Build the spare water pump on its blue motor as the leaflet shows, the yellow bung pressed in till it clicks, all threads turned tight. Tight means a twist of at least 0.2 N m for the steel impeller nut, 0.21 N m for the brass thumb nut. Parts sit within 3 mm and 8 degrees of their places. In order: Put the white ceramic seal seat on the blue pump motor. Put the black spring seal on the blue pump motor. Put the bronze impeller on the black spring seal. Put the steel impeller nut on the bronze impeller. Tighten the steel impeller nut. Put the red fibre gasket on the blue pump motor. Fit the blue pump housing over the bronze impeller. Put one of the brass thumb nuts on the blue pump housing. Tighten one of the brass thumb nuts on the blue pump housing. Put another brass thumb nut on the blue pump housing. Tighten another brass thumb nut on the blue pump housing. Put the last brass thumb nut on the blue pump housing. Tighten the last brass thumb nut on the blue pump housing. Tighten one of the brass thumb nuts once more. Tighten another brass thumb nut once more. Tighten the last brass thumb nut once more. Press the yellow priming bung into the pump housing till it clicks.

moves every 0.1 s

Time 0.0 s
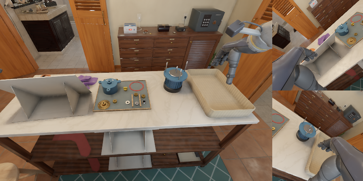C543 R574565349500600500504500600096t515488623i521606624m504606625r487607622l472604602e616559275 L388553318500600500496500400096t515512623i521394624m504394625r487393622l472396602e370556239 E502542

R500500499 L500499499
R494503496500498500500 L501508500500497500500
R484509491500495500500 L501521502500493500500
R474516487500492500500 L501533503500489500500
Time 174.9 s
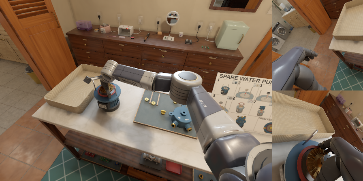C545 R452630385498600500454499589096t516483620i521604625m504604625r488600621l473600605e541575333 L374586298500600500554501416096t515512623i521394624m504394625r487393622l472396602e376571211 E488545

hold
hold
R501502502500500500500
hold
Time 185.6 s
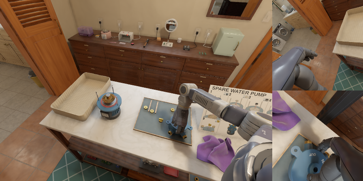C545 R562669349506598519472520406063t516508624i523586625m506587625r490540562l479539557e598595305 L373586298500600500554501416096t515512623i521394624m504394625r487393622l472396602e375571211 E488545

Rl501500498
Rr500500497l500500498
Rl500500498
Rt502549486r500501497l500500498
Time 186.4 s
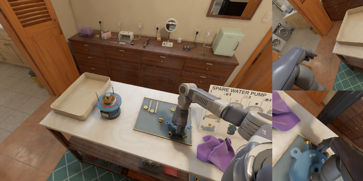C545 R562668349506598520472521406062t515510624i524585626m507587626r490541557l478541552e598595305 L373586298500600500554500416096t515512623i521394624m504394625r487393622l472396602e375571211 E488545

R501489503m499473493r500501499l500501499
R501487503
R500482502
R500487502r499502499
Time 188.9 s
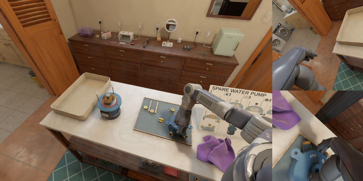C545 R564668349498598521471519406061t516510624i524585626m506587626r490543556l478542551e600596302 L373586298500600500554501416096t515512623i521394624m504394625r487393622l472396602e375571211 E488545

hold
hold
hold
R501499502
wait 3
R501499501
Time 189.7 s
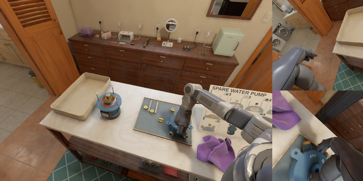C545 R564668349498598520471519406061t516510624i524585626m506587626r490543556l478542551e600596302 L373586298500600500554501416096t515512623i521394624m504394625r487393622l472396602e375571211 E488545

hold
hold
hold
R500502503t502534493i498482498m500480496
Rt500510500i499495500m500494500
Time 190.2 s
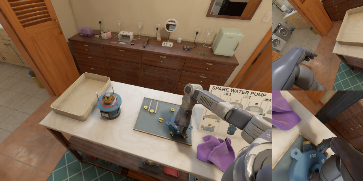C545 R564668349498598521471519406061t516510624i524585626m506587626r490543556l478542551e600596302 L373586298500600500554501416096t515512623i521394624m504394625r487393622l472396602e375571211 E488545

Rt500499500i500501500m500501500
Rt500498500i500502500m500502500
Rt500498500i500503500m500503500
Rt500496499i500504500m500504500
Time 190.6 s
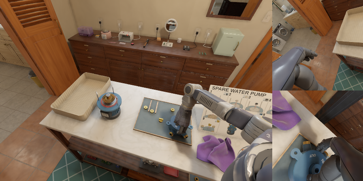C545 R564668349498598521471519406068t516506625i524588626m506590626r490543556l478542551e600596302 L373586298500600500554501416096t515512623i521394624m504394625r487393622l472396602e375571212 E488545

Rt499487499i500513500m500512500r500499502l500499501
Rr500498506l501498505
Rt499493500i499505499m500505499r500498504l501499504
Ri499498499m500498499r500498506l500500504
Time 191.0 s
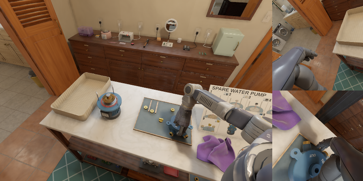C545 R564668349498598521471519406090t515495624i524599625m506600625r490541560l478540555e601596302 L373586298500600500554501416096t515512623i521394624m504394625r487393622l472396602e376571212 E488545

Rt500501501i500498500r500499505l500499504
hold
Rt500501500l501499503
Rr500500501
hold
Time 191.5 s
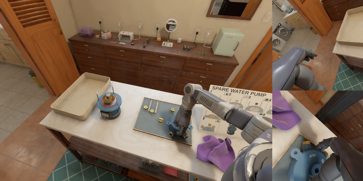C545 R564668349498598521471519406087t515496624i524598626m506598625r490540566l479539560e601596302 L373586298500600500554501416096t515512623i521394624m504394625r487393622l472396602e376571212 E488545

Rr500500501
R499504504500497498500
R498506505500494496500
R497505504500494495500
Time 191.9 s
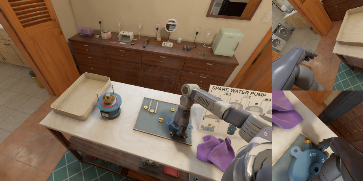C545 R563669350501598521477521405087t515496624i524598626m506598625r490540566l479539560e599596304 L373586298500600500554501416096t515512623i521394624m504394625r487393622l472396602e375571212 E488545

R498504503500494495500
hold
hold
Rt500502500m500499500
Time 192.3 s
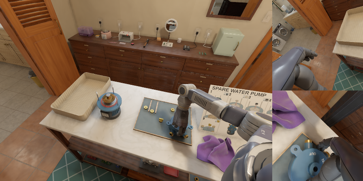C545 R563669350504598521482522404087t515496624i524598626m506598625r490540566l479539560e598595306 L373586298500600500554501416096t515512623i521394624m504394625r487393622l472396602e376571212 E488545

Rt500506500i500496500m500495500
Rm500495500
Rt500506500i500496500m500495500
Rt500506500i500496500m500495500
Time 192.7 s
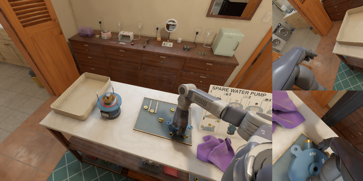C545 R563669350504598521481522404076t515502624i524593626m506592625r490540566l479539560e598595306 L373586298500600500554501416096t515512623i521394624m504394625r487393622l472396602e376571212 E488545

R500503503499500500500t500506500i500496500m500495500
Rt500506500i500496500m500495500
Rt500506500i500496500m500500501
Rt500507500i500501500
hold
Rt500507501
hold
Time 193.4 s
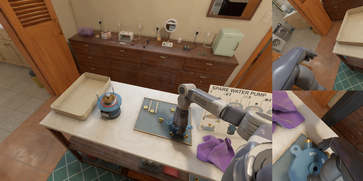C545 R563669350504598521481522404071t515506624i524591626m506591626r490540566l479539560e598595306 L373586298500600500554501416096t515512623i521394624m504394625r487393622l472396602e376571212 E488545

Rt500506500m500500499
R501504502t500510500i499496500m500496499r500500499l500500499
Rt502529497i499486500m500486498r500500497l500500498
Rt504546489i498477499m500478496l501500497
Rt504549486i498476498m499476495r500500497
Rt504550485i498475497m499475494r500500497l501501497
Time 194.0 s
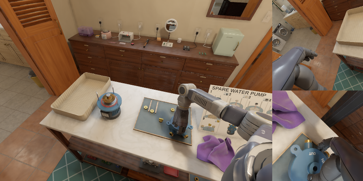C545 R563669350504598522482522404065t515509624i524589626m506588625r490540563l479539557e598595306 L373586298500600500554501416096t515512623i521394624m504394625r487393622l472396602e376571212 E488545

Ri498474497r500500497
Rt505549485r500500497l500500498
Rr500501497l500500498
hold
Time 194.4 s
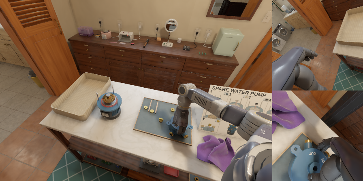C545 R563669350504598521482522404064t514510624i524589626m506588625r490540559l479539554e598595306 L373586298500600500554501416096t515512623i521394624m504394625r487393622l472396602e376571212 E488545

Rr500501498l500501498
hold
R500503502
R500499501r500501499l500501499
R501495501
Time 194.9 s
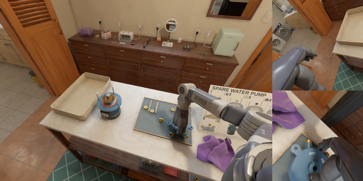C545 R562668349504598521482521404064t514510624i524589626m506589625r490541557l478541552e598595306 L373586298500600500554500416096t515512623i521394624m504394625r487393622l472396602e375571211 E488545

R501491502
R501486503m500474494r500501499l500501499
R500484502
R500484502
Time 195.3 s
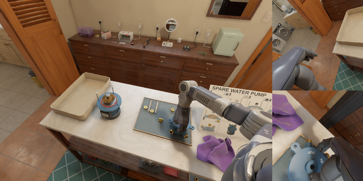C545 R562663349504598520481521404061t515512624i524589626m505587625r490542556l478542551e599593305 L373586298500600500554501416096t515512623i521394624m504394625r487393622l472396602e375571211 E488545

R500490502
hold
Ri497473497m500477495r499501500
hold
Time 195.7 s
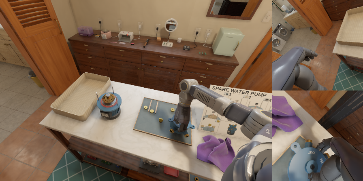C545 R562662349504598520481521404061t515512624i524589626m505587625r490543556l478542551e600593305 L373586298500600500554500416096t515512623i521394624m504394625r487393622l472396602e375571211 E488545

hold
R498496503500500497500
R497494504499500495500
R496493504499500495500
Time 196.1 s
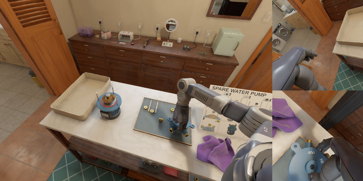C545 R561660350508598519482520404061t515512624i524589626m505587625r490543556l478542551e598592307 L373586298500600500554501416096t515512623i521394624m504394625r487393622l472396602e375571211 E488545

R496494504499500495500
R497495503e500492505
Re503493501
hold
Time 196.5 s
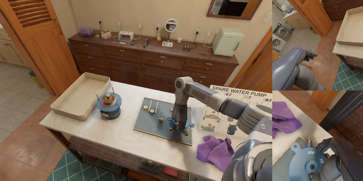C545 R561659350511598519483520404061t515512624i524589626m505587625r490543556l478542551e597590309 L373586298500600500554500416096t515512623i521394624m504394625r487393622l472396602e376571211 E488545

hold
hold
Rt503546486m501477495
R498494503500499499500
R493484503
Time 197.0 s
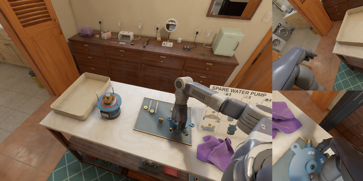C545 R560659350512598518484520403061t514512624i524589626m505587625r490543556l478542551e597590309 L373586298500600500554501416096t515512623i521394624m504394625r487393622l472396602e375571211 E488545

R488473504
R484465504e502476509
R481460504e500466513
R480456504500500499500e497459515
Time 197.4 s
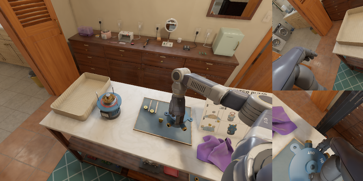C545 R553644351512598519484520403061t513512624i524589626m505587625r490543556l478542551e596581314 L373586298500600500554500416096t515512623i521394624m504394625r487393622l472396602e375571211 E488545

R480454505e494455515
R479454504e492453513
R479456504500500499500t506545486e488452511
R481459504e487459509
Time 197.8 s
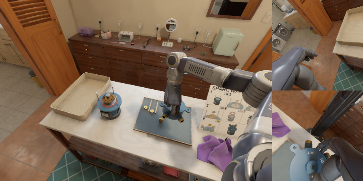C545 R544625352514597519485521403061t513513624i524589626m505587625r490543556l478542551e592563320 L373586298500600500554500416096t515512623i521394624m504394625r487393622l472396602e376571211 E488545

R483462505e487461506
R486467505e487464504
R489474504e489475503
R491480503e491481502
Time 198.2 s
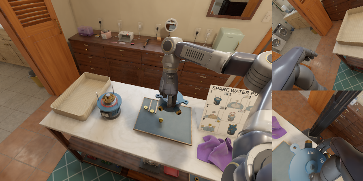C545 R538611353514597518485520403061t513512624i524589626m506587625r490543556l478542551e588552322 L373586298500600500554500416096t515512623i521394624m504394625r487393622l472396602e376571211 E488545

R494486503e492480501
Re495485500
hold
Rt507545486
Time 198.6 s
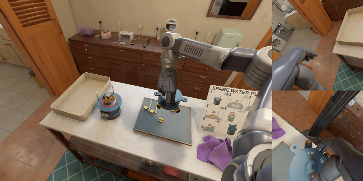C545 R536608353514597518485520403061t513512624i524589626m506587625r490543556l478542551e586550322 L373586298500600500554501416096t515512623i521394624m504394625r487393622l472396602e376571211 E488545

hold
hold
hold
hold
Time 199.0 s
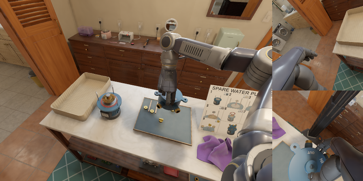C545 R536608353514597518484520403061t515512624i524589626m505587625r490543556l478542551e586550322 L373586298500600500554501416096t515512623i521394624m504394625r487393622l472396602e376571211 E488545

B501501500
hold
B501502500
B501503500
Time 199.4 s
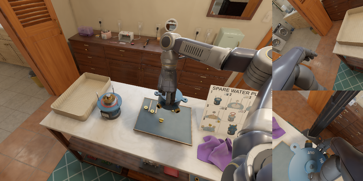C545 R536608353514597518484520403061t515512624i524589626m505587625r490543556l478542551e586550322 L373586298500600500554500416096t515512623i521394624m504394625r487393622l472396602e376571211 E488545

B502504500
B503504500
B503505500
B503506500
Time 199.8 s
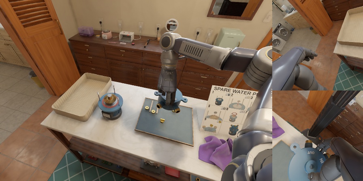C545 R536608353514597518484520403061t515512624i524589626m505587625r490543556l478542551e586550322 L373586298500600500554501416096t515512623i521394624m504394625r487393622l472396602e376571211 E488545

B503506500
B504506500
B504507500
B504508500
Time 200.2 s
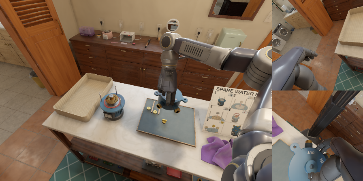C545 R536608353514597518484520403061t515512624i524589626m505587625r490543556l478542551e586550322 L373586298500600500554501416096t515512623i521394624m504394625r487393622l472396602e376571211 E488545

B505508500
Rt504545485 B505508500
B505509500
B505510500
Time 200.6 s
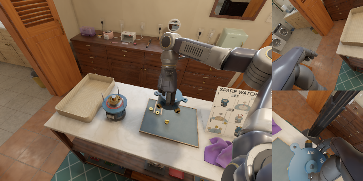C545 R536608353514597518484520403061t514512624i524589626m505587625r490543556l478542551e586550322 L373586298500600500554500416096t515512623i521394624m504394625r487393622l472396602e376571211 E488545

B506510500
B506511501
B507511501
B507512500
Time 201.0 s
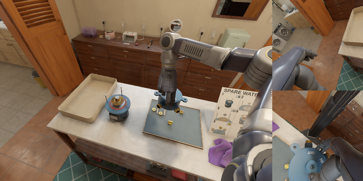C545 R536608353514597518484520403061t514512624i524589626m505587625r490543556l478542551e586550322 L373586298500600500554501416096t515512623i521394624m504394625r487393622l472396602e376571211 E488545

B507512500
B507512500
B507512500
B507513500
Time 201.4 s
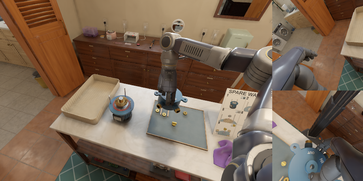C545 R536608353514597518484520403061t514512624i524589626m505587625r490543556l478542551e586550322 L373586298500600500554500416096t515512623i521394624m504394625r487393622l472396602e376571211 E488545

B508513500
B508514500
B508514500
B508514500
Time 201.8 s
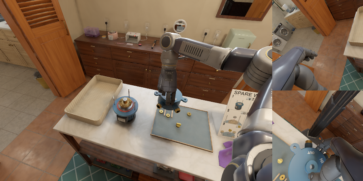C545 R536608353514597518484520403061t514512624i524589626m505587625r490543556l478542551e586550322 L373586298500600500554501416096t515512623i521394624m504394625r487393622l472396602e376571211 E488545

B508514500
B508515500
B508515500
B509515500
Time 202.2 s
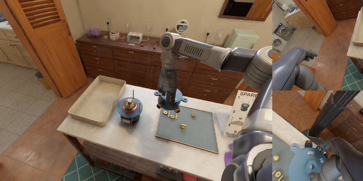C545 R536608353514597518484520403061t514512624i524589626m505587625r490543556l478542551e586550322 L373586298500600500554501416096t515512623i521394624m504394625r487393622l472396602e376571211 E488545

B509514500
B509515501
B508515501
B508515500
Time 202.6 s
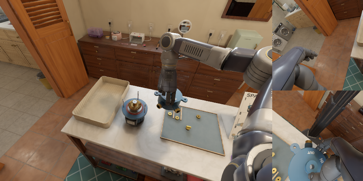C545 R536608353514597518484520403061t514512624i524589626m505587625r490543556l478542551e586550322 L373586298500600500554500416096t515512623i521394624m504394625r487393622l472396602e376571211 E488545

B509515500
B509515500
B508515500
B508515500
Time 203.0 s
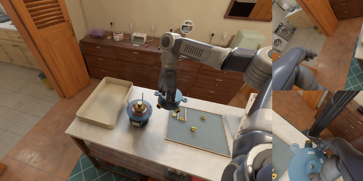C545 R536608353514597518484520403061t514512624i524589626m505587625r490543556l478542551e586550322 L373586298500600500554500416096t515512623i521394624m504394625r487393622l472396602e376571211 E488545

B509515500
B509514500
B508514500
B508514500
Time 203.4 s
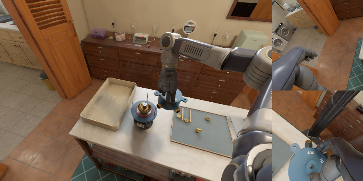C545 R536608353514597518484520403061t514512624i524589626m505587625r490543556l478542551e586550322 L373586298500600500554500416096t515512623i521394624m504394625r487393622l472396602e376571211 E488545

B508514500
B508514500
B508514500
B508513500
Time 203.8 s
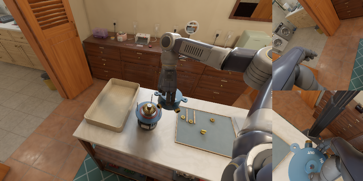C545 R536608353514597518484520403061t514512624i524589626m505587625r490543556l478542551e586550322 L373586298500600500554501416096t515512623i521394624m504394625r487393622l472396602e376571211 E488545

B507512501
B507512501
B507512500
B507512499
